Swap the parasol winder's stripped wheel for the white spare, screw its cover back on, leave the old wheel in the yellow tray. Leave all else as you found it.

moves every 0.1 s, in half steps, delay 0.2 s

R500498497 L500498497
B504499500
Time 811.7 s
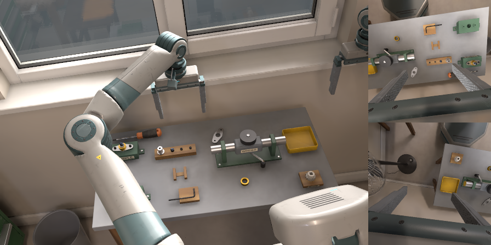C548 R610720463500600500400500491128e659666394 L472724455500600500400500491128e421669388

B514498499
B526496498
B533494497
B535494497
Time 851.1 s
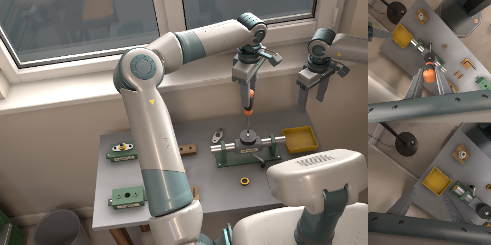C548 R582747473500600500417500444079e651676422 L526715454500600500430500429031e456638406

L500498497500634500500
L500498497500634500500e492544524
L501498498500634500500
L500498497500632500500e496542522
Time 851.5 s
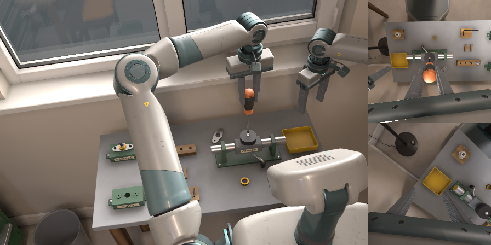C548 R582747473500600500417500444079e651676422 L526715454500600500400500499031e453645410

L500498497500632500500
L500498497500632500500e497538520
L500500497500634500500
L500498497500634500500e500536517
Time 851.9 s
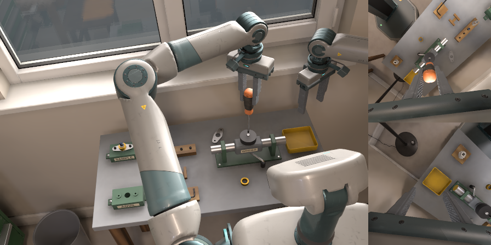C548 R582747473500600500417500444079e651676422 L526715454500600500422500563031e452650412

L501498496500632500500
L498498496500632500500e499534514
L498498496500632500500
L498498496500634500500e499534514
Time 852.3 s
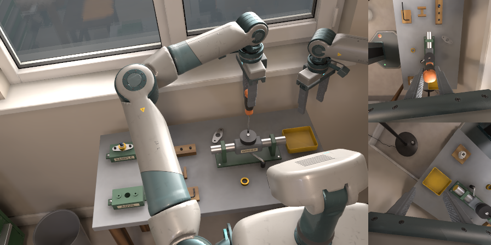C548 R582747473500600500417500444079e651676422 L526715454500600500499500600031e451658416

L498498496500634500500
L500498497500634500500e497532510
L498498496500632500500
L498498496500626500500
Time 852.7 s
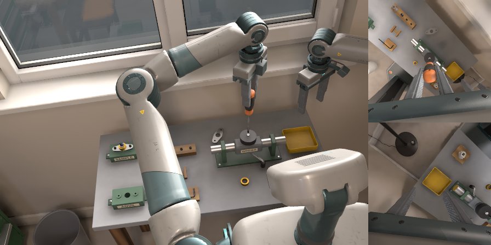C548 R582747473500600500417500444079e651676422 L526715454500600500570500571031e451663418

L498498496500590500500e498522506
hold
hold
hold
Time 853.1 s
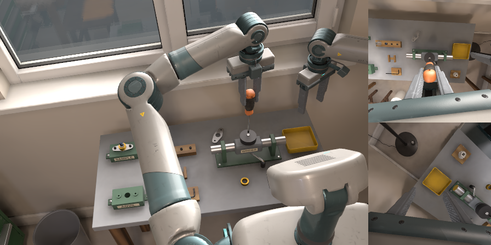C548 R582747473500600500417500444079e651676422 L526715454500600500598500522031e451666419

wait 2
L498502496
L498506496
L498512496
L497514498500494500500
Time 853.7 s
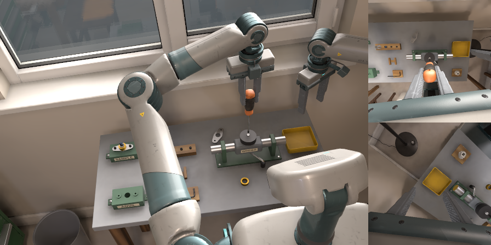C548 R582747473500600500417500444079e651676422 L526715454500600500598500520031e451666419

L495510496501458498500
L498504496501416498500e498488496
L498500499500384500500
L500500500499372502500
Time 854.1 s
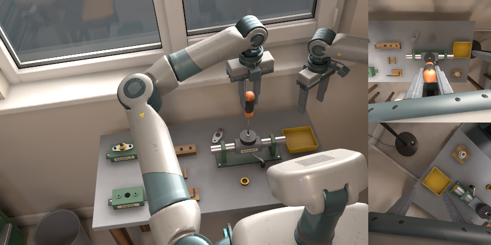C548 R582747473500600500417500444079e651676422 L526718454500600500594500533031e450667419

L502502501499368502500e506474492
L503502500500368503500
L500502497502366501500
L500502497502366501500e504470488
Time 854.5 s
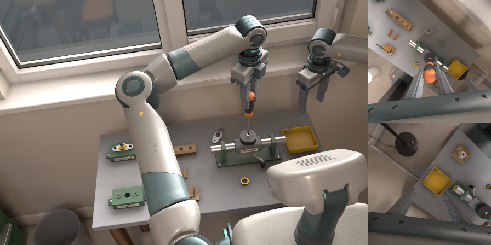C548 R582747473500600500417500444079e651676422 L526718454500600500547500588031e450662417

L497502500500366500500
L497502500500368500500
L496502499500368500500e504472488
L496502499500368500500
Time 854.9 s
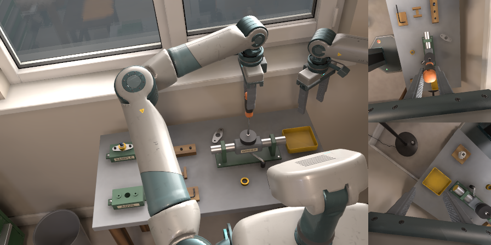C548 R582747473500600500417500444079e651676422 L526718454500600500480500598031e451658416

L496502499500366500500e508466486
L494502498500366500500
L497502500499366502500
L497502500499366502500e516464485
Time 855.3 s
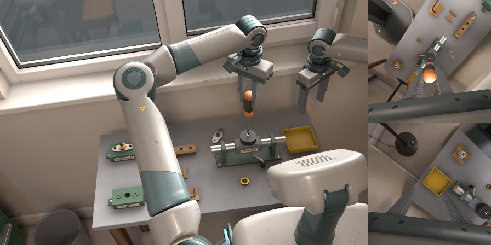C548 R582747473500600500417500444079e651676422 L526717454501600500417500556031e451652413

L497502498499366502500
L496502495502368501500
L496502495502368501500e517462480
L495502496500368500500
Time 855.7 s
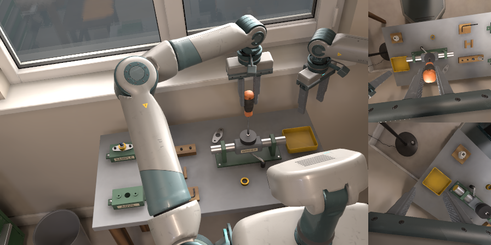C548 R582747473500600500417500444079e651676422 L526717455500600499402500480031e453646410

L496502495500366500500e525460479
L498502496499366502500
L498502496499366502500e534458478
L500502497499374502500
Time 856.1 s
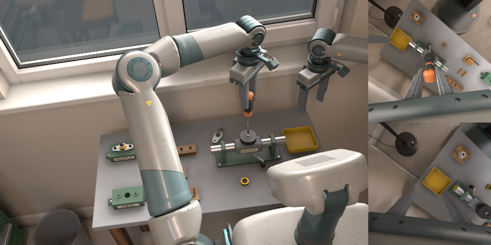C548 R582747473500600500417500444079e651676422 L525717454501600500453500412031e456637405

L496502495500410500500
hold
hold
hold
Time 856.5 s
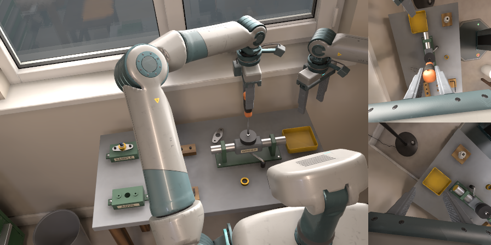C548 R582747473500600500417500444079e650676422 L525717454500600500516500401031e460631402

hold
hold
L498492496
L501482496500508503500
L502480497500544503500
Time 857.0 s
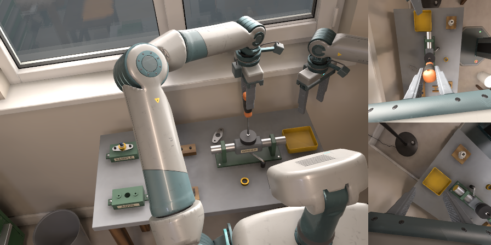C548 R582747473500600500417500444079e651676422 L525717454501600500520500402031e459631402

L498484499500586500500e490528520
L498494499500616500500e480542527
L498498499500628500500
L498498499500632500500e480548530
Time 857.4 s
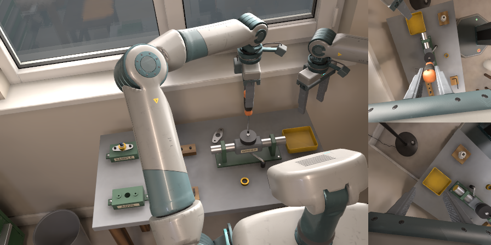C548 R582747473500600500417500444079e651676422 L526715454500600500481500402031e458634403

L498498499500632500500
L498498499500632500500
L498498499500632500500e490546527
L498498499500634500500
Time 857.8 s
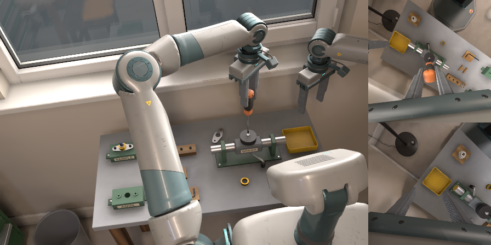C548 R582747473500600500417500444079e651676422 L526715454500600500423500436031e455639407

L500498497500634500500e495540524
L500498497500634500500
L501498498500632500500
L500498497500632500500e499540522
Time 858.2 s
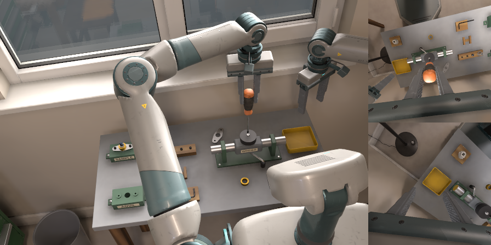C548 R582747473500600500417500444079e651676422 L526715454500600500400500509031e452647411

L500498497500632500500
L500498497500632500500e500534517
L501498496500634500500
L500498493502634501500
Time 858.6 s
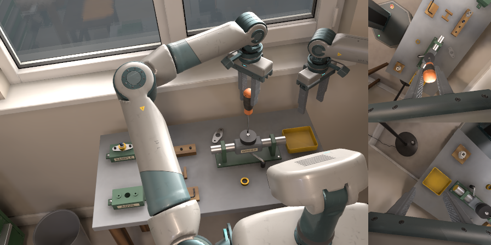C548 R582747473500600500417500444079e651676422 L526715454500600500436500577031e451653414

L500498497500634500500e499536514
L498498496500632500500
L498498496500632500500e503530512
L500498497500632500500
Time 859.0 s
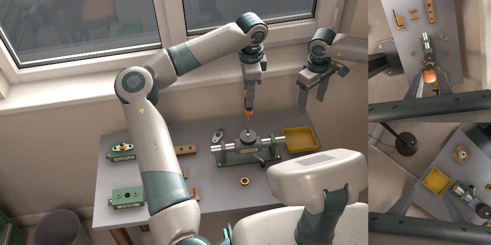C548 R582747473500600500417500444079e651676422 L526715454500600500518500598031e451660417

L498498496500634500500
L498498496500634500500e502530511
L498498496500626500500
L498498496500590500500
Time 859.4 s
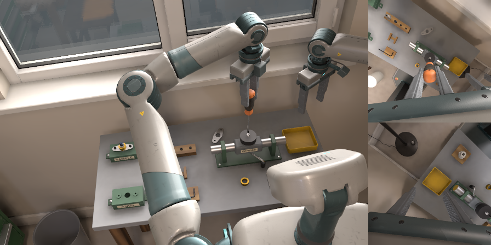C548 R582747473500600500417500444079e651676422 L526715454500600500577500564031e451664418

hold
L498498499
hold
hold
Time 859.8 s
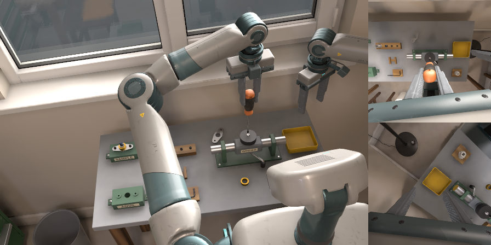C548 R582747473500600500417500444079e651676422 L526715454500600500598501521031e451667420

hold
L500506497
L500514497
L500516497
L496510495501494498500
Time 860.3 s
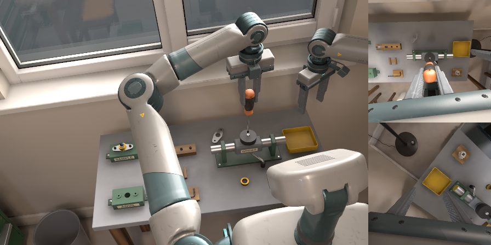C548 R582747473500600500417500444079e651676422 L526715454500600500598500520031e451668420

L495504496501458498500e497494498
L497502498501414498500
L498502499500382500500
L502502501499370502500e505478494
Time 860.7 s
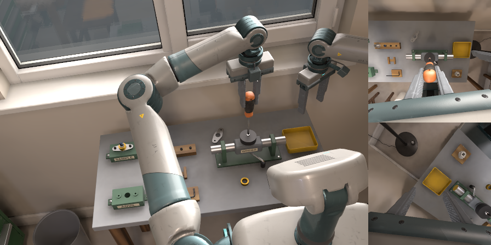C548 R582747473500600500417500444079e651676422 L526717454500600500594500533031e450668419

L502502501499366502500
L502502501499366502500e507468490
L500502497502366501500
L500502497502366501500
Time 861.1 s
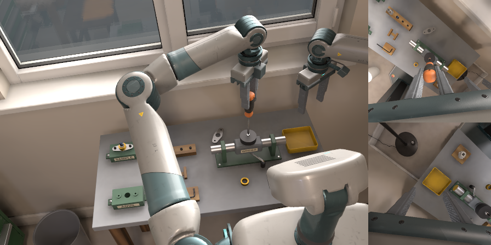C548 R582747473500600500417500444079e651676422 L526717454500600499546500589031e450663418

L498502499502364501500
L497502500500364500500e506472489
L497502500500364500500
L496502499500366500500
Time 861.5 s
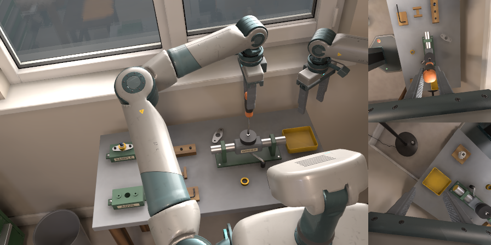C548 R582747473500600500417500444079e651676422 L526717454500600500469500595031e451658416

L496502499500366500500e510468487
L496502499500366500500
L495502496500364500500
L497502500499364502500e515464486
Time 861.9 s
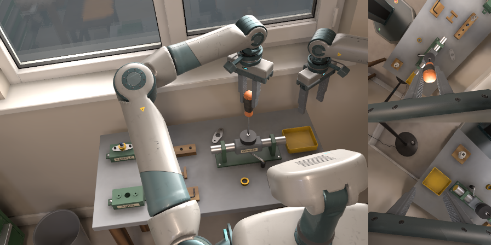C548 R582747473500600500417500444079e651676422 L526717454500600500416500554031e451654414

L498502499499364502500
L498502499499364502500
L498502493502366501500e519462481
L498502493502366501500
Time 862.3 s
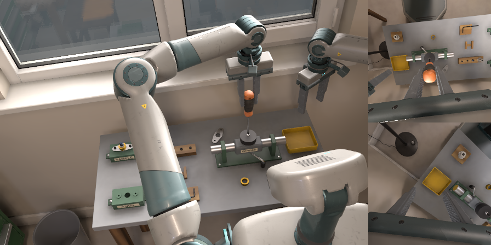C548 R582747473500600500417500444079e650676422 L526717455500600500405500468031e453645410

L495502496500366500500e521460478
L496502495500364500500
L498502496500364500500
L496502495500372500500e531460478
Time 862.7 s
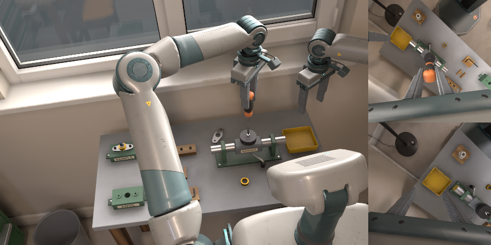C548 R582747473500600500417500443079e651676422 L526717454500600500448500415031e455640407

L498502496500410500500
L497502498500452500500
hold
hold
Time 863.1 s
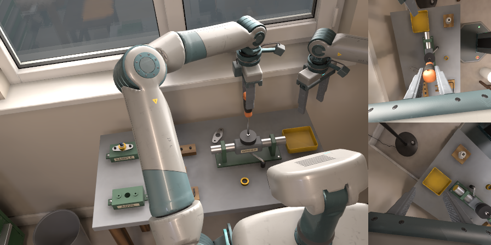C548 R582747473500600500417500444079e651676422 L526717454500600500518500402031e459633403

hold
hold
L492476497
R494498495 L481454496
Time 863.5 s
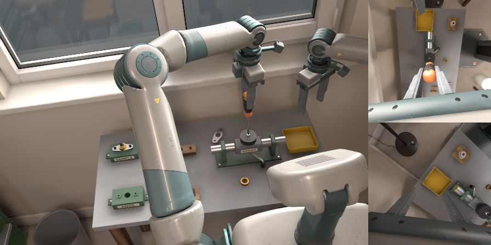C548 R582747473500600500417500444079e651676422 L525717454501600500525500403031e459632402

R467498488500508500500 L448448493
R433500476500516500500 L411460489
R399502465500526500500 L379476485e411500466
R377504458500532500500 L364488486e403506463
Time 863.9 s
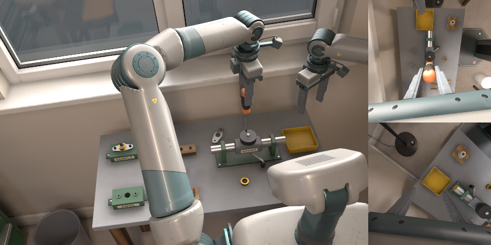C548 R581747473500600500417500444079e650676423 L523712454500600500525500403031e457630400

R369504455500534500500 L362494488e404510461
R369504452500534500500 L364496486
R369504452502536501500e396484530 L366496486
R369506452502536501500e393490527 L366498486
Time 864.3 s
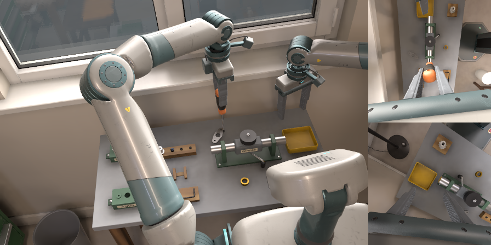C548 R562748466501600500409500459079e638674428 L501709452501600500525500403031e440630393

R367510454500536500500e388494524 L381496486
R373518456499534502500e390502521 L398496489
R402544465499526502500e410518518 L436498492
R436566475500518503500
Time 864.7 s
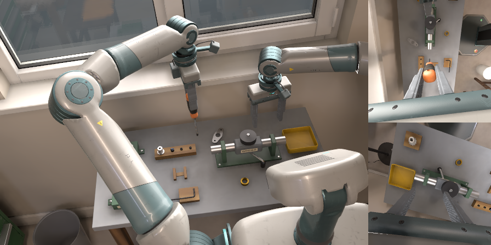C548 R537749458501600500402501482079e615671433 L476709450501600500525500403031e421634383

R470570487
R490554493 L504496498
R500532497
hold
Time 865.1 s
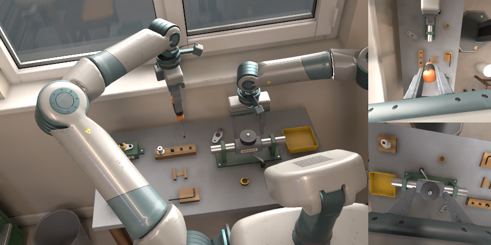C548 R526758454501600500400501492079e607675435 L470709449501600500525500403031e419635381

hold
hold
hold
hold
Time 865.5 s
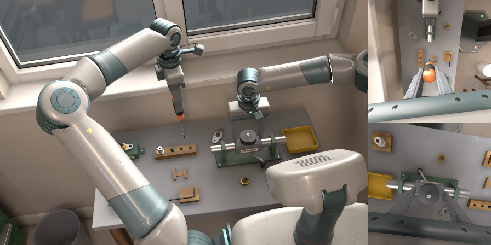C548 R525762454500600500400500492079e607678436 L470709449500600500525500403031e418635381

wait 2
L506498499
hold
L506496499
hold
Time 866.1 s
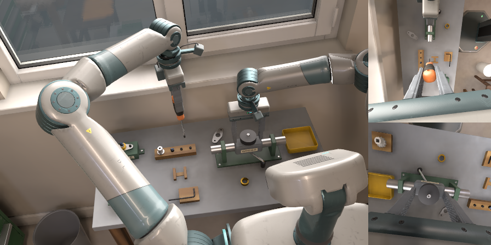C548 R525762454500600500400500492079e607678436 L471709449500600500525500403031e419635382

L504496498
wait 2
R501498498500500500494
hold
R501498498500500500494
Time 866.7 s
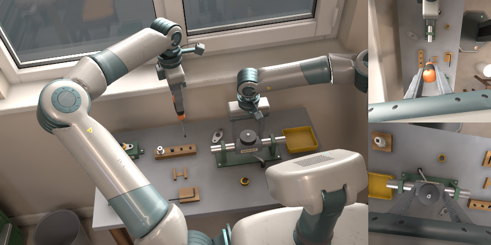C548 R526762454500600500400500492076e607678436 L471709450500600500525500403031e419635382

hold
R502498497500500500494
hold
R502498497500500500494
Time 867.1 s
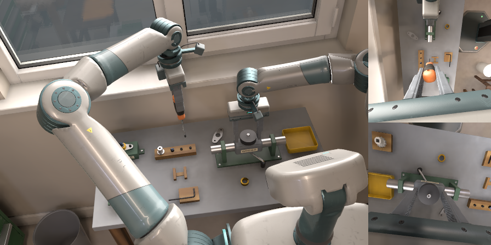C548 R525762454500600500400500492068e607678436 L471709450500600500525500403031e419635382

hold
R501498498500500500494
hold
R501494498
